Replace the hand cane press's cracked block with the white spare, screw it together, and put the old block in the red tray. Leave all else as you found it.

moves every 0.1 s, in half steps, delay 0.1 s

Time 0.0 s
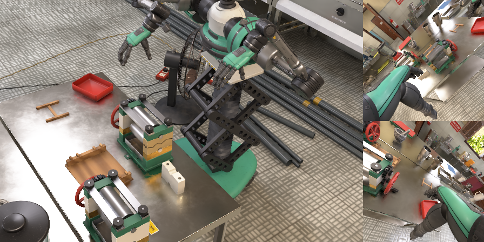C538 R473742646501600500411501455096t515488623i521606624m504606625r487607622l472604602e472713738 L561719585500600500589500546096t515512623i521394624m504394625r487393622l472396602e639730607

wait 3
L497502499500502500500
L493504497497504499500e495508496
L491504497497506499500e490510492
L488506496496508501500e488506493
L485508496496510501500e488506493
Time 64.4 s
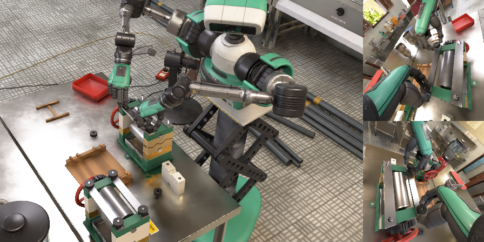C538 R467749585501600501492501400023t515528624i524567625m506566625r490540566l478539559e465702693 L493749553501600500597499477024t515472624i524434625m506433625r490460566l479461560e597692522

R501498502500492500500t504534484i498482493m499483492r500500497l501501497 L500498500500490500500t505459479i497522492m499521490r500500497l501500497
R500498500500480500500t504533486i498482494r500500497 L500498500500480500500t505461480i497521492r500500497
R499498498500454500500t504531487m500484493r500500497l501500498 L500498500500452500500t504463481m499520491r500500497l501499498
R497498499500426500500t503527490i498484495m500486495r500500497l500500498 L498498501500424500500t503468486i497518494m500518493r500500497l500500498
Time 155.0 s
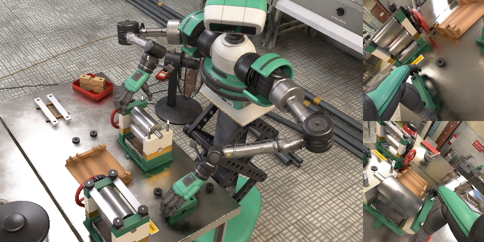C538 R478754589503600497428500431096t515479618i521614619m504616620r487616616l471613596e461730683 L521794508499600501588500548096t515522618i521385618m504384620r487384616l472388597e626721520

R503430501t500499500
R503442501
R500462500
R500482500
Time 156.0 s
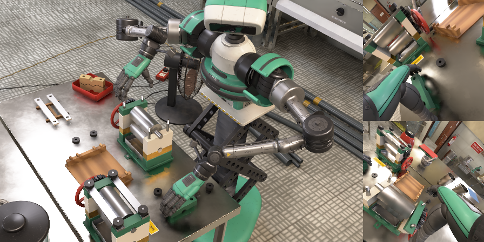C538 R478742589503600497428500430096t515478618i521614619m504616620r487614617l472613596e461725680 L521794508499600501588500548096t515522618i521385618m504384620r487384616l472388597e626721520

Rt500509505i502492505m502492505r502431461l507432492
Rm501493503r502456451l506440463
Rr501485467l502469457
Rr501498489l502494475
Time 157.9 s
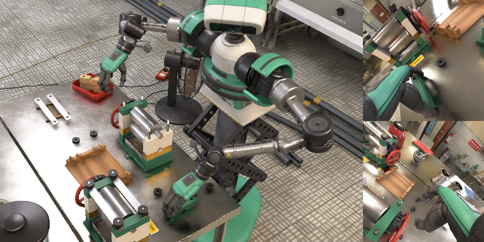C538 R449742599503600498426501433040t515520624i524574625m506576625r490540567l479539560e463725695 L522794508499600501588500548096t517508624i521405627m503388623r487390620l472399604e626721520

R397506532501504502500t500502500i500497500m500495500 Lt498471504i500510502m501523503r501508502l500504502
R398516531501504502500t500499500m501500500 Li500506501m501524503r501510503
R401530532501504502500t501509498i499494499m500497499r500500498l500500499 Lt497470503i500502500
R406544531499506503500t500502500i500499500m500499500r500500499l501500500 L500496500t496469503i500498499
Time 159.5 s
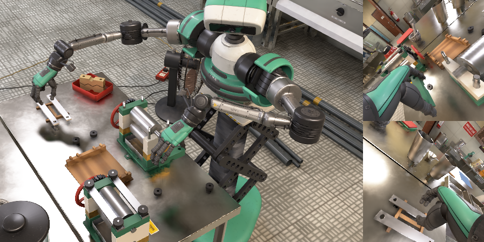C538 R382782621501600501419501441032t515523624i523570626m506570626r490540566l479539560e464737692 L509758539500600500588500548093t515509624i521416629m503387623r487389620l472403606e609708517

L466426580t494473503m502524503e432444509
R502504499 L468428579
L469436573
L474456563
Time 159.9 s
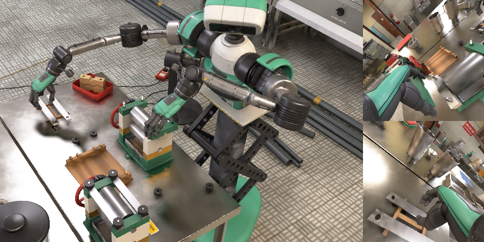C538 R382786621501600501419501441032t515523624i523570626m506570626r490540566l479539560e464737691 L502742557500600500588500548093t514509624i521416629m503387624r487389620l472403606e596697520

L482492538
L492516517500502500500t496474503r502512503
L501518504
hold
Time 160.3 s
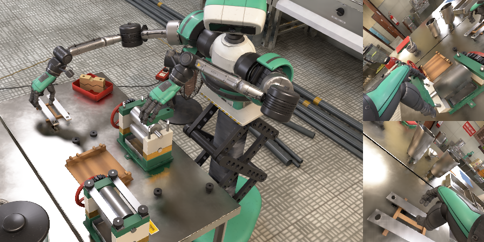C538 R382786621501600501419501441032t515523624i523570626m506570626r490540566l479539560e464738691 L499743562500600500588500547093t513509624i521416629m504388624r488389620l472403606e590696521

hold
Lt498473503r501511503
R501506502 L501502502
R501522502 L503508501501498502500
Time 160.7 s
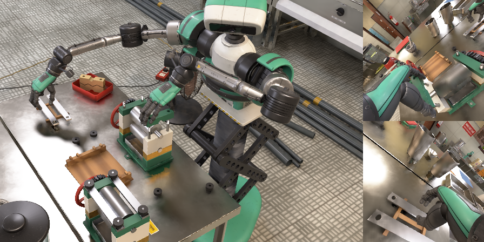C538 R382786621500600501419501441032t515523624i523570626m506570626r490540566l479539560e464738691 L500743562500600500588500547093t514509624i521416629m504388624r488389620l472403606e591696521

R503534501500498500500 L504514502501498504500
R503536501 L504516502
R500526500 L501514502
R500514500 L500512500t498475503r500512503
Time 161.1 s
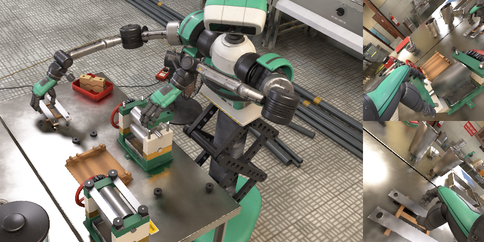C538 R382792621501600501420501440032t515523624i523570626m506570626r490540566l479539560e464740691 L500746563498600500588501548092t514509624i521416629m504388624r487389620l472403606e591697520

L500510500
hold
hold
hold
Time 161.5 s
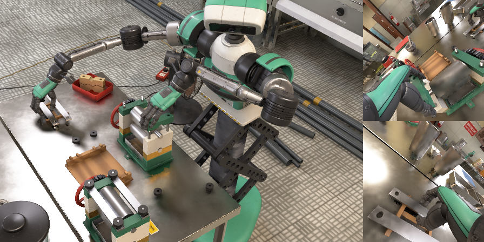C538 R382793621500600501420501440032t515523624i523570626m506570626r490540566l479539560e464740691 L500748563498600500588501548093t515509624i521416629m503388624r487390620l472403606e591698520

L500512500e498498501
L500530500e497504499
L501542502e493514497
L503546501e495516496
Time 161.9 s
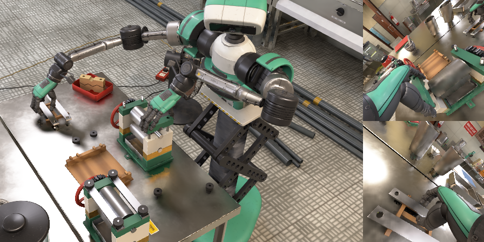C538 R382793621501600501420501440032t515523624i523570626m506570626r490540566l479539560e464740691 L500753563499600500588501548093t515509624i521416629m503388624r487390620l472403606e590699520

L500536500
L501528502
L501514502t498474504i499503500m501523502r501512503
hold
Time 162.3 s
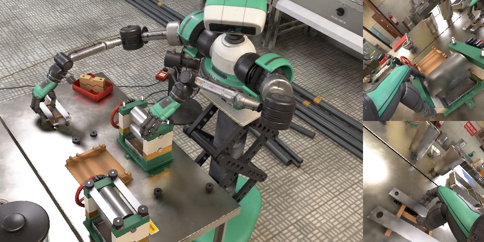C538 R382793621500600501420501440032t515523624i523570626m506570626r490540566l479539560e464740691 L500759562498600500588502548095t514511623i520413629m503389624r487391620l472403606e590701519

hold
hold
Rt500502500i500496500m500497500 Lt499480504i500503500m502516502r501508502
Rt500505500i500494500m500494500 Lt500493502i500501500m501505501r500503501
Ri500494500 Lt500501500i500499500m500499500r500499500
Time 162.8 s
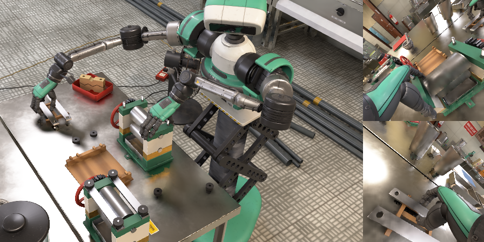C538 R382793621500600501420501440027t515525624i523567626m506567626r490540566l479539560e464740691 L500759562498600501588501548096t514512623i520413628m503389624r486391620l472403606e590701519

Rt500504500i500494499m500494499 Lt500501499i500499500m500499499r500499499l500499499
Rt500499500i500494500m500494500 Lt500501499i500498500m500498499r500498499l500498499
Ri500499500m500498500 Lt500502499i500498500m500498499r500498498l500497499
Rt501511497i499495498m500497498r500500499l500500499 Lt500506497i500492498m500495497r500495497l500494497
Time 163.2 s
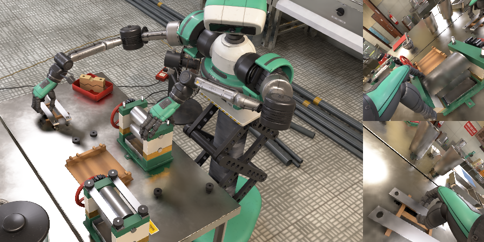C538 R382793621500600501420501440022t515526624i524562626m506562626r490540566l479539560e464740691 L500759563498600501588501548096t514514622i520410628m503386623r486388619l472401605e590701519

R501500502t502523493i499491496m500493496r500500497l500500497 Lt500507496i500481493m501495496r501494496l500490494
Rt503530490i498487495m499488494l501500497 Li500482493m501499497r501497498l500491494
Rt503527490r500500497 Li501483493m501501499
Rt503527490i498486495r500500497l501501497 Lt501501499i501488494l500496497
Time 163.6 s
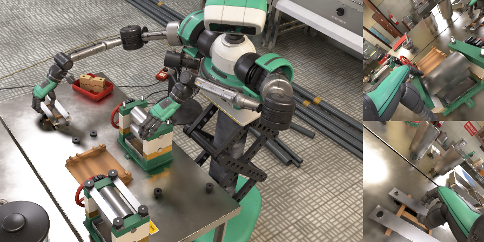C538 R382793621500600501420501440018t515529624i523562625m506562625r490540564l479539557e464740691 L500759563498600500588501548096t514521618i520396625m504383619r487383616l473392600e590701519

Rr500500497 Li501491495
Rr500500497l500500498 Li500494496l499496497
Rr500500497l500500498 Lt500501500i500495496m500501500l499497498
L500496500
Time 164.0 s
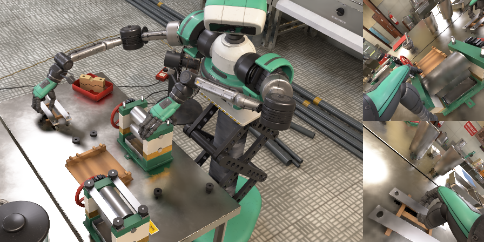C538 R382793621500600501420501440018t515529624i524562625m506562625r491540560l479540554e464740691 L500759563498600500588501548096t515521618i521389622m504383619r487383616l473389598e590701519

Rr500501498l500501498 L500478500
R500496500 L500456500
R502478499 L501438502
R506454498r499501499l500501499 L506430498500502500500
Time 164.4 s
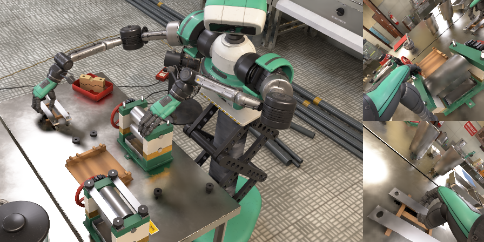C538 R382792621501600501420501440018t515529624i524562625m506562625r491541558l479541552e464740691 L500752563498600500588501548096t515522618i521385618m504384619r487383616l472387596e591699520

R526430488e497472517 L528436484500508500500
R547420476 L554452466502514499500
R565416464r500501499 L579474450502518499500
R576418459 L590492440500520500500
